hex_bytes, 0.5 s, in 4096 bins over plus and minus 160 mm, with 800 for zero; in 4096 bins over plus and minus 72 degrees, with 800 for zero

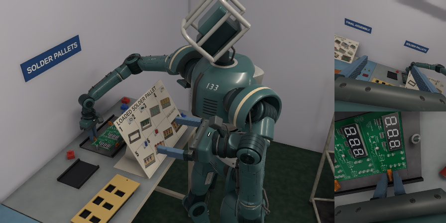R -417 1016 1349, 0 100 -1, -43 -1 -90, 16. L -9 528 700, -91 7 41, 40 -10 91, 110. Base. Camera 1041, -2 55 84, 100 4 0

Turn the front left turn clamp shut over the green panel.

9BB7F7687805804540DB5800800800800800800000800800800
